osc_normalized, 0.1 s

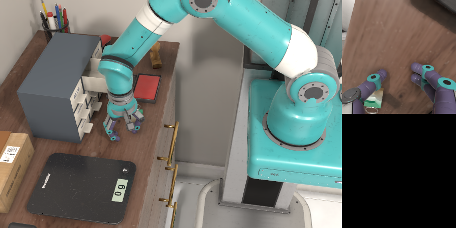R 72 -414 14, 0 -1 -100, 51 -86 1, 34, tips 0 -25 122, 10 24 123, -10 24 123. Camera 734 -193 792, -69 -10 -72, -15 99 0

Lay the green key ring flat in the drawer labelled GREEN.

[-0.001, 0.001, 0.013, -0.008, 0.012, -0.001, 0.34, 0.000, 0.000, 0.000, 0.000, 0.000, 0.000, 0.000, 0.000, 0.000]
